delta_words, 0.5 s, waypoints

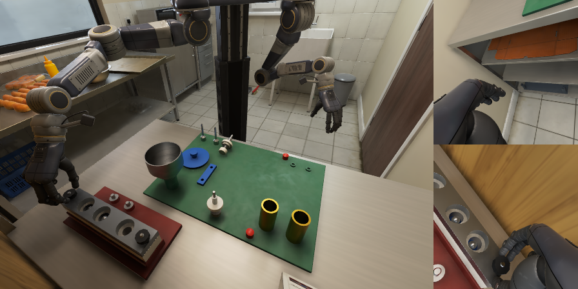R -416 400 326, 0 100 0, -9 0 -100, 32, tips 15 23 124, 24 70 125, 6 70 125, -10 40 66, -22 39 60. L 433 488 734, -2 100 9, -26 -9 96, 96, tips 15 12 123, 21 -106 124, 4 -106 125, -13 -107 122, -28 -104 102. Base. Camera 1321, -3 63 78, 100 6 0

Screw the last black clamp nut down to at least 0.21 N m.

R left 1 down 1 ccw 36 close 9t500505500i500497500m500495500r500500500l500500500 L right 0 B500500500
